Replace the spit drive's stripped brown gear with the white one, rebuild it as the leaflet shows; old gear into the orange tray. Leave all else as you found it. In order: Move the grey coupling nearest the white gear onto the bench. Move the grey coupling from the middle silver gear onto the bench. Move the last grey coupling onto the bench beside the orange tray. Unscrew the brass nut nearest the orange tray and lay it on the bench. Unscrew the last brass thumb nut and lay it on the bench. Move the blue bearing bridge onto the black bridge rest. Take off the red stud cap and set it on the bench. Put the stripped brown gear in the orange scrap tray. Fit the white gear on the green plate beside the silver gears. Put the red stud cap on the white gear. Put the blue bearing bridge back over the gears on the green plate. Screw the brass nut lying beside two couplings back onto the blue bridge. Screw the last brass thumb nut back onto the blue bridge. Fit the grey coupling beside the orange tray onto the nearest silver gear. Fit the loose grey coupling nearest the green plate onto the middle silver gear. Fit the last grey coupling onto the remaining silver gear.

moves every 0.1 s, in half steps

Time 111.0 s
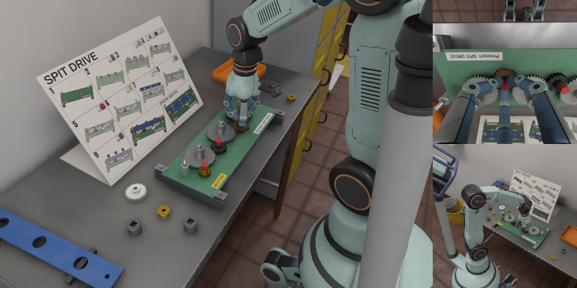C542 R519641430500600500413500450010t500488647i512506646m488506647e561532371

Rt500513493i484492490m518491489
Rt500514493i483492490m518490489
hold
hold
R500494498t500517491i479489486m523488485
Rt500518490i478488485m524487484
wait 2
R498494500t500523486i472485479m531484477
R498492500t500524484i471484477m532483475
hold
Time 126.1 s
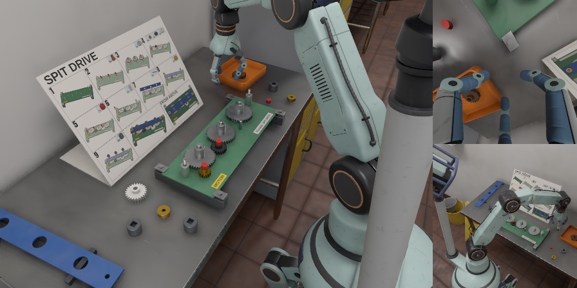C542 R507641485500600501400500507062t500461647i534520647m466520647e544554412

R451498405498486500500
R451500405498486500500
R451500403498484500500
R453500404498486500500
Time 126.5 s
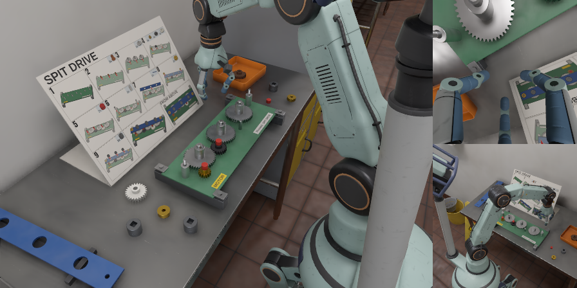C542 R497641464500600501400500496062t500461647i534520647m466520647e543547399

R451500405498486500500
R451500403498484499500
R451500403498484500500
R451500403498486500500
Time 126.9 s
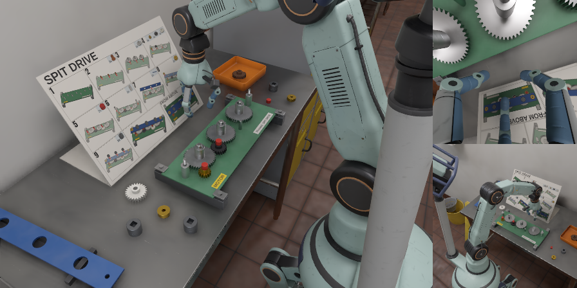C542 R486641442500600501401500485062t500461647i534520647m466520647e542542389

R451500405500486500500
R451500403500486500500
R451500403498486500500
R451500403498484500500
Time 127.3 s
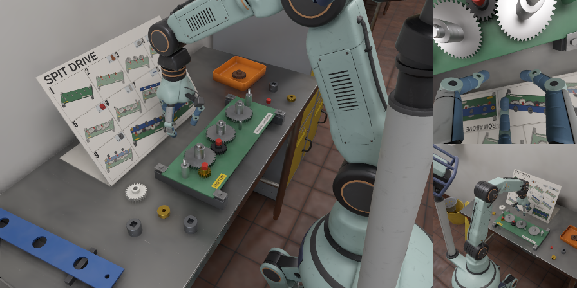C542 R475641421500600501403501474062t500461647i534520647m466520647e542540381

R451500405498484500500
R451500403498484500500
R451502403498486500500
R451502405498486500500
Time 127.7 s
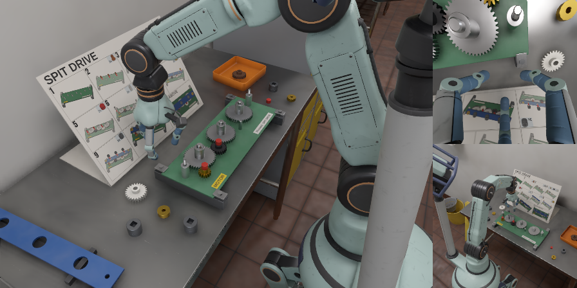C542 R465641400500600501407501463062t500461647i534520647m466520647e539540376

R451502405498486500500
R452506406498486500500
R455518414498486500500
R463530429499488502500
